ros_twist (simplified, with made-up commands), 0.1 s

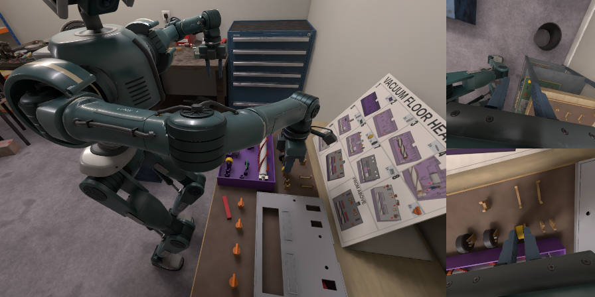R 552 -81 48, 0 0 -100, -1 -100 0, 13. L 260 346 165, 0 1 -100, 100 0 0, 40. Base. Camera 430 -528 507, -13 74 -66, 99 14 -4

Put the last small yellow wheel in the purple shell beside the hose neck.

right_twist: {linear: {x: 0.000, y: 0.002, z: 0.040}, angular: {x: 0.00, y: 0.00, z: 0.00}}
right_gripper: {position: 0.009}
left_twist: {linear: {x: 0.000, y: 0.000, z: 0.000}, angular: {x: 0.00, y: 0.00, z: 0.00}}
left_gripper: {position: 0.040}
cmd_vel: {linear: {x: 0.000, y: 0.000}, angular: {z: 0.00}}
